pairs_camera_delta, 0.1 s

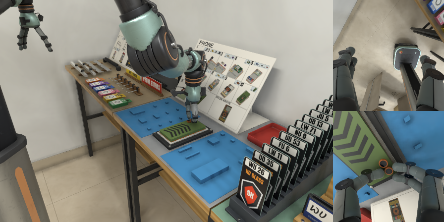R 101 34 957, 3 90 44, -6 -44 90, 14, tips 0 -17 130, 12 15 131, -12 15 131. L -585 -284 1103, 0 89 46, 96 13 -26, 126, tips 0 75 145, 12 -74 147, -12 -74 147. Base. Camera 1283, 0 -89 -46

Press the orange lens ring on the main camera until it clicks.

R: position x=+0 y=-5 z=+1 rotation rx=-0.1 ry=-0.2 rz=+0.5 thumb thumb_x=+0 thumb_y=+1 thumb_z=+0 index index_x=+0 index_y=+0 index_z=+0 middle middle_x=+0 middle_y=+0 middle_z=+0 | L: position x=+0 y=+0 z=+0 | base forward=+0 left=+0 turn_left=+0.0
